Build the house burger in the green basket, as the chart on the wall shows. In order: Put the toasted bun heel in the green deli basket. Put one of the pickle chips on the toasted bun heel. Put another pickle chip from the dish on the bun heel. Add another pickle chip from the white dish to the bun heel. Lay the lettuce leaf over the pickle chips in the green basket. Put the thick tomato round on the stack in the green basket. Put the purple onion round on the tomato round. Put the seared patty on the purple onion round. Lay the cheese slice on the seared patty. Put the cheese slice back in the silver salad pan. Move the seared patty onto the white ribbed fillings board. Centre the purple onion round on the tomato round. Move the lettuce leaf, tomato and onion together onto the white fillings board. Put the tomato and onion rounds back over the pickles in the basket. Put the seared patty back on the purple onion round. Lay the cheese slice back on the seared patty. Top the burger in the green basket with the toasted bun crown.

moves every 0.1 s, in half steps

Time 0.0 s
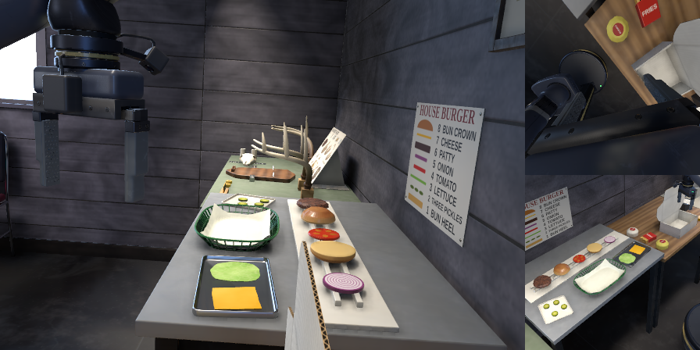C510 R456531365500600501592500461110e376501374

hold
B501501498
B505504494
B511508488
B516511481
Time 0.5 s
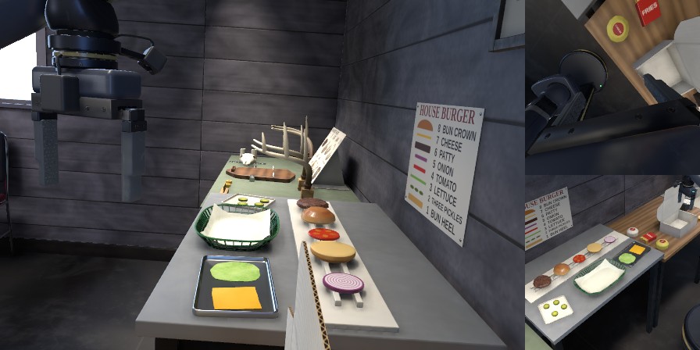C510 R455531365500600501591500458110e376501376

B521514475
R499500502 B526518470
B531521463
B536524457
B540526454
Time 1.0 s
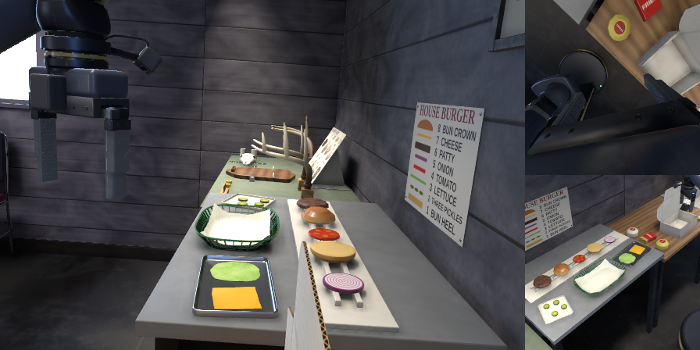C510 R451531369500600501584500446110e374501389

B544529449
B548531444
B550532442
B553534439
B557536434
